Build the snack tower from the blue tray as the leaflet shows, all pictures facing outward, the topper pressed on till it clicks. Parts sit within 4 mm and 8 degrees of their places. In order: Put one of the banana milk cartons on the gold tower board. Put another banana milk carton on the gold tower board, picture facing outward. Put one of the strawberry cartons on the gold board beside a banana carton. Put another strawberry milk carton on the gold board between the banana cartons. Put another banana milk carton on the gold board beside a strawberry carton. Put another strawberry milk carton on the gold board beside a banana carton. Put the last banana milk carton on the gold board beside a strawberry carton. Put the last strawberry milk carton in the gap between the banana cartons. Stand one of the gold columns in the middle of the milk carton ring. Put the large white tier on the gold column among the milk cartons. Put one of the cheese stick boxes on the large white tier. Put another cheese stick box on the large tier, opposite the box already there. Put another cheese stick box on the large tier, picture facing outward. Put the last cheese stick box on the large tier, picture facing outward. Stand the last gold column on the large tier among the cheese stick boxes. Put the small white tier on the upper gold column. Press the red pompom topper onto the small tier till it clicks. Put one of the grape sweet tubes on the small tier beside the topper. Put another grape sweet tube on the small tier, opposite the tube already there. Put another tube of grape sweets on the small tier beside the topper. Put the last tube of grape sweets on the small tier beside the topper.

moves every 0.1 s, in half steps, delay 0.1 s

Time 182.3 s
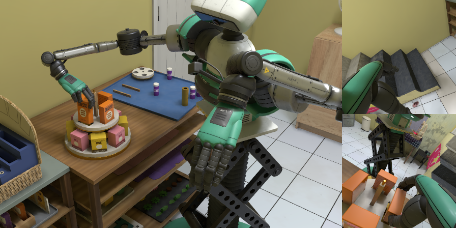C531 R416696593517598510583491445057t515512624i523584625m506584626r490543556l478542551e462643625 L520627406499600500552500585096t515512623i521394624m504394625r487393622l472396602e611612441

R501514499
R500514500
R500510506
R498506507503500500500
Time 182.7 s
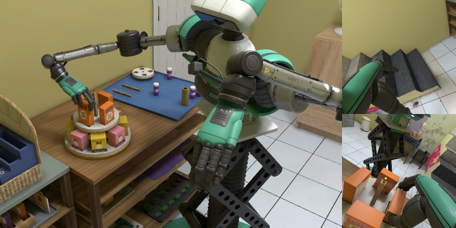C531 R416698593517598509583490445057t515512625i523584625m506584625r490543556l478542551e462644624 L520627406499600500552500585096t515512623i521394624m504394625r487393622l472396602e611612441

R497508497516500499500
R496510482528500498500
R498512474528500498500
R498514477521500499500
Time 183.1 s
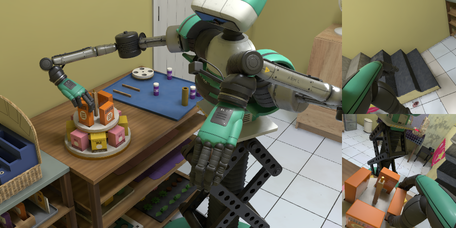C531 R415699592519596521583496444057t515511625i523583625m506584625r490543556l478542551e461644620 L520627406499600500552500585096t515512623i521394624m504394625r487393622l472396602e611612441

R502516487
R503512494
hold
hold
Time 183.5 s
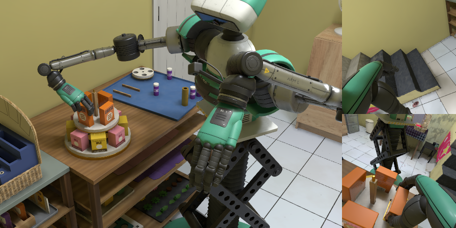C531 R415701589519594527583500444057t515511625i523582625m506583625r490543556l478542551e460644614 L520627406500600500552500585096t515512623i521394624m504394625r487393622l472396602e611612441

Rt500515499m501496500
hold
R501502499e499494501
R500492500
R501482501
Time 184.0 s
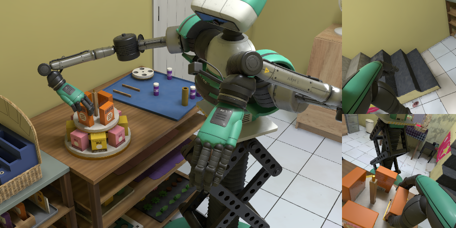C531 R415701589519594527583500444057t515511625i524582625m507583626r490543556l478542551e460644614 L520627406500600500552500585096t515512623i521394624m504394625r487393622l472396602e611612441

R501484501
R501492501
R500498500
hold
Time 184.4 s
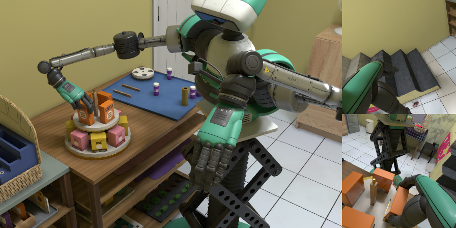C531 R416699590519594527583500444057t514512625i524583625m507584626r490543556l478542551e460643616 L520627406499600500552500585096t515512623i521394624m504394625r487393622l472396602e611612441

hold
R500494500
R501490501499500501500t502514499m500494499
R501488510489500505500e508488537
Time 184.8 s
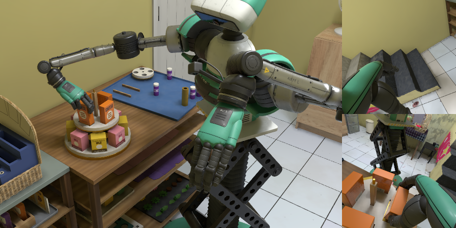C531 R415698589519594527583500444057t514512625i524583625m507584626r490543556l478542551e460642616 L520627406500600500552500585096t515512623i521394624m504394625r487393622l472396602e611612441

R504490518480498511500
R505492526474498513500
R506492524476498512500
R504494516484500507500
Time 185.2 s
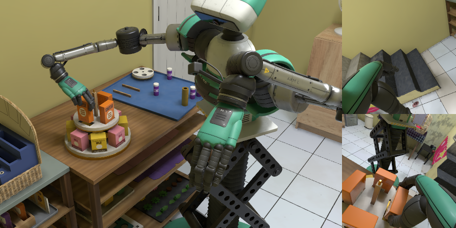C531 R416697592512598516583499445057t515512625i524583625m507584626r490543556l478542551e462641626 L520627406500600500552500585096t515512623i521394624m504394625r487393622l472396602e611612441

hold
hold
R500500500500500500500
hold
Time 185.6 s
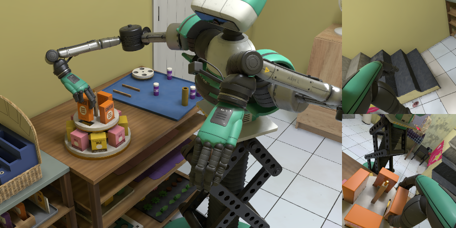C531 R416696594510599509584497445057t515512625i524583625m507584626r490543556l478542551e464641631 L520627406499600500552500585096t515512623i521394624m504394625r487393622l472396602e611612441

R501500501
hold
R501504499497498500500
R503510500496498501500
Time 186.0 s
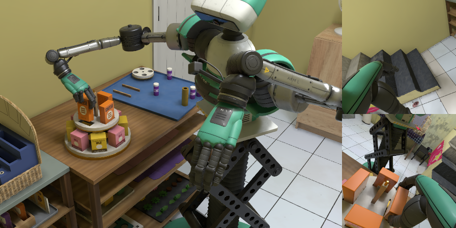C531 R416696594509599509584497445057t515512625i524583625m507584626r490543556l478542551e464641631 L520627406499600500552500585096t515512623i521394624m504394625r487393622l472396602e611612441

R501514501
R500514503
R500510506
R498506507501500499500
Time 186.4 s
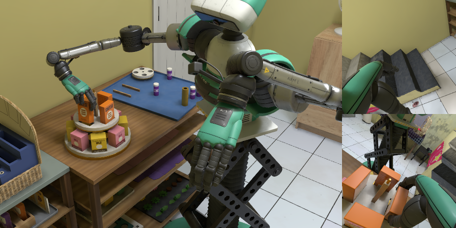C531 R416699594509599508584497446057t515512625i524583625m507584626r490543556l478542551e464642631 L520627406499600500552500585096t515512623i521394624m504394625r487393622l472396602e611612441

R497504494514500498500
R498506480528500498500
R498508474530500499500
R499510479521500499500
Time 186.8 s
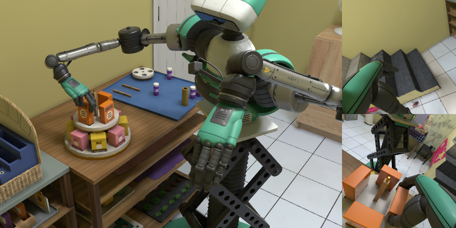C531 R416700593510598517584501446057t515512625i524583626m507584626r490543556l478542551e463642627 L520627406499600500552500585096t515512623i521394624m504394625r487393622l472396602e611612441

R500508489510502499500
R500508497503506500500
hold
hold
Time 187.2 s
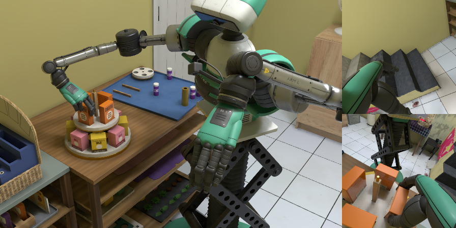C531 R416702591511596526583506444057t515512625i524583625m507584626r490543556l478542551e461643623 L520627406500600500552500585096t515512623i521394624m504394625r487393622l472396602e611612441

hold
hold
hold
Rt501510499i499495500m500496499
Rt500503500i500498500m500498500
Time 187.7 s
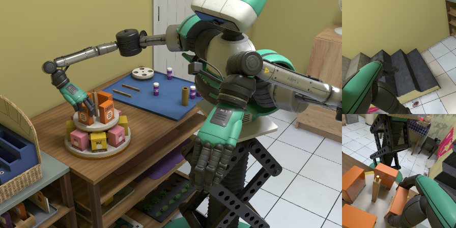C531 R416702591511596526583506444057t515512625i524583625m507584626r490543556l478542551e461643623 L520627406500600500552500585096t515512623i521394624m504394625r487393622l472396602e611612441

Rt500499500i500501500m500501500
Rt500499500i500501500m500501500
Rt500499500i500502500m500502500
Rt500498500i500502500m500503500
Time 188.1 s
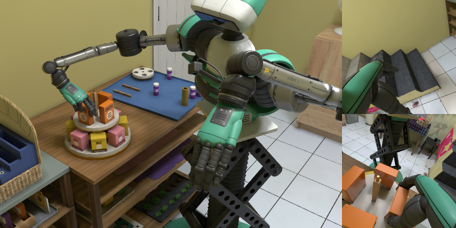C531 R416702591511596526583506444060t515510625i524585626m507585626r490543556l478542551e461643623 L520627406499600500552500585096t515512623i521394624m504394625r487393622l472396602e611612441

Rt500494500i500506500m500505500r500499501l500499501
Rt500492500i500507500m500506500r500499502l501497503
Ri500505500r500499505l500498505
Rr500499504
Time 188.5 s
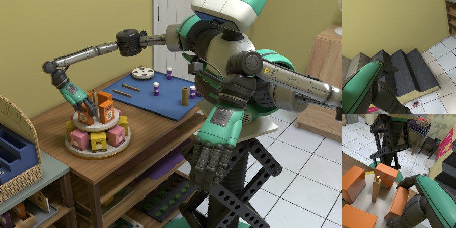C531 R416702591511596526583506444071t515504625i524590626m507590626r490542557l478540552e461643623 L520627406499600500552500585096t515512623i521394624m504394625r487393622l472396602e611612441

R500494500r500499507l500500503
R500464500
R500430500r500499504l501500502
R500410500r500500502e497460514
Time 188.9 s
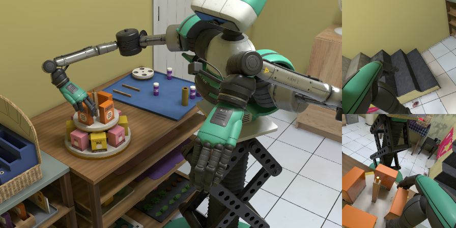C531 R416700591511596526583506444076t515501625i524592626m507592626r490540564l478539556e461642624 L520627406500600500552500585096t515512623i521394624m504394625r487393622l472396602e611612441

R501408501l500500502e495458510
R501408501l500500502e496448507
R500416500e497440503
R500444500e501454501
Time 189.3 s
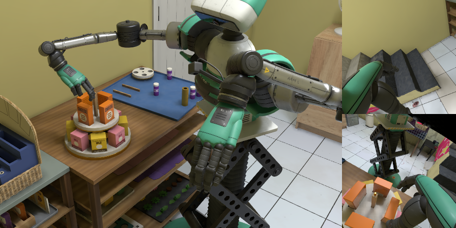C531 R416681591511596526583506444076t515501625i524592626m507592626r490540566l479539559e461633626 L520627406499600500552500585096t515512623i521394624m504394625r487393622l472396602e611612441

R500478500
hold
hold
hold
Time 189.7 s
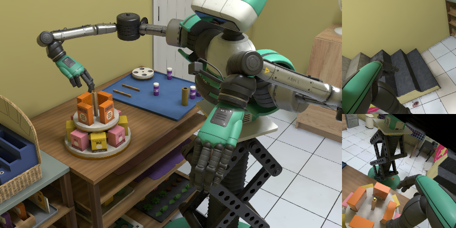C531 R416674591511596526583506444076t515501625i524592626m507592626r490540566l479539559e461627627 L520627406499600500552500585096t515512623i521394624m504394625r487393622l472396602e611612441

hold
B500500496
B501500485
B503500469
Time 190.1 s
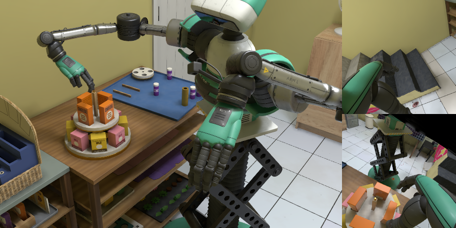C531 R416674592511596526582506443076t515501625i524592626m507592626r490540566l479539559e461627627 L519627406499600500553500585096t515512623i521394624m504394625r487393622l472396602e611612441

B504500454
B505499442
B505499432
B506499427
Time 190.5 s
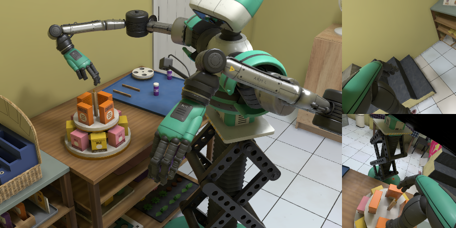C531 R421674611515596524573506432076t515501625i524592626m507592626r490540566l479539559e469627637 L497627413499600501564500577096t515512623i521394624m504394625r487393622l472396602e595612435

B505500426
B505499430
B505499438
B505500450
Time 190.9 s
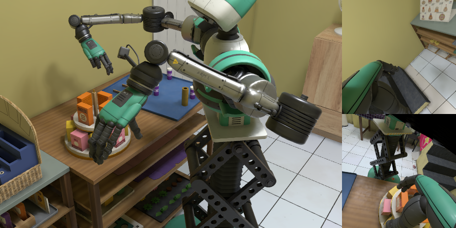C531 R433674637519596520558506419076t515501625i524592626m507592626r490540566l479539559e486627653 L468627427500600501578500562096t515512623i521394624m504394625r487393622l472396602e568612429

B503500465
B501500481
B501500489
B503500482
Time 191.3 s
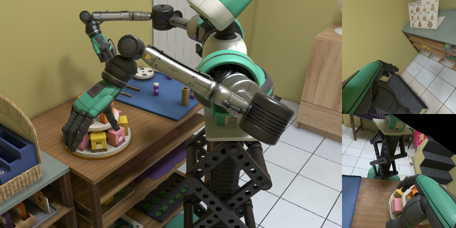C531 R440675647521596519551505414076t515501625i524592626m507592626r490540566l479539559e496627660 L455627436500600500584500555096t515512623i521394624m504394625r487393622l472396602e553612428

B507499467
B510499451
B512498440
B513498431
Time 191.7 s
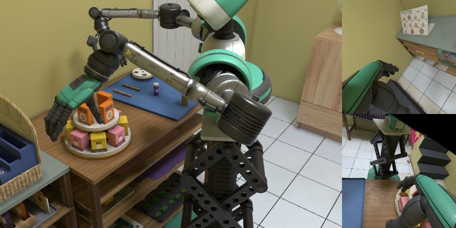C531 R448674659523596517541506409076t515501625i524592626m507592626r490540566l479539559e503627665 L441627447500600501589500546096t515512623i521394624m504394625r487393622l472396602e540612429

B514498427
B514498427
B513498433
B511498441
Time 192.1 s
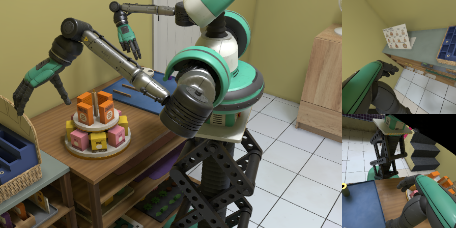C531 R466674679526596511522506403076t515501625i524592626m507592626r490540566l479539559e521627674 L416627473500600501596500527096t515512623i521394624m504394625r487393622l472396602e509612435

B509499454
B506499469
hold
hold
